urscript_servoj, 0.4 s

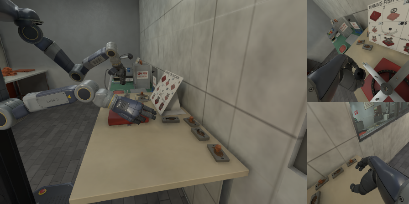R joints 3 15 5 87 2 -39 63, 640 -237 200, 65 49 -57, 60 -80 0, 51, tips 15 14 124, 24 79 125, 6 79 125, -10 41 66, -21 39 60. L joints 18 44 -40 82 -12 -115 81, 550 261 234, 1 0 -100, -31 -95 0, 20, tips 15 -22 124, 15 -70 125, 6 -45 62, -10 -42 56, -22 -42 51. Torso joints 701. Base. Camera 554 -804 443, 18 93 -33, 98 -19 0
servoj([0.0538, 0.2671, 0.0901, 1.5117, 0.0424, -0.6831, 1.0994]) # right
rq_move(121) # right
set_thumb([0.015, 0.014, 0.124]) # right
set_index([0.024, 0.079, 0.125]) # right
set_middle([0.006, 0.079, 0.125]) # right
set_ring([-0.010, 0.041, 0.066]) # right
set_little([-0.021, 0.039, 0.060]) # right
servoj([0.3171, 0.7712, -0.6934, 1.4384, -0.2030, -2.0032, 1.4057]) # left
rq_move(202) # left
set_thumb([0.015, -0.022, 0.124]) # left
set_index([0.015, -0.070, 0.125]) # left
set_middle([0.006, -0.045, 0.062]) # left
set_ring([-0.010, -0.042, 0.056]) # left
set_little([-0.022, -0.042, 0.051]) # left
set_torso([0.701])
set_base([0.000, 0.000, 0.0000])

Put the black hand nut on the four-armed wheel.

servoj([0.0548, 0.2672, 0.0900, 1.5121, 0.0451, -0.6835, 1.0970]) # right
set_thumb([0.015, 0.013, 0.125]) # right
servoj([-0.0701, 0.7909, -0.2705, 1.2348, -0.4984, -2.0124, 1.4498]) # left
rq_move(243) # left
set_thumb([0.017, -0.045, 0.118]) # left
set_index([0.018, -0.047, 0.118]) # left
set_ring([-0.011, -0.042, 0.056]) # left
set_base([0.000, 0.000, -0.0002])
